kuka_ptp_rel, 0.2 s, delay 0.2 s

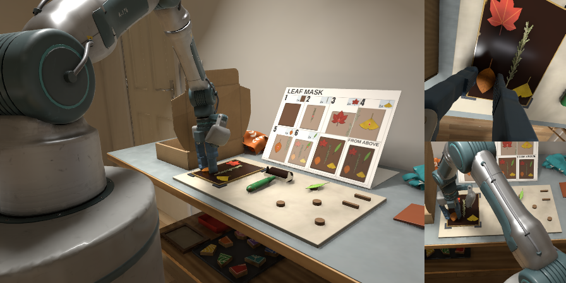R joints -12 57 87 -8 39 -142, 625 108 830, -3 -10 -99, -33 -94 10, 35. Torso joints 243. Base. Camera -199 -444 1176, 81 54 -25, 54 -84 -6

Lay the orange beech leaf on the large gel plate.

PTP_REL {A1 0.05, A2 -0.01, A3 -0.10, A4 0.02, A5 0.11, A6 -0.07}
GRIP(41.2)
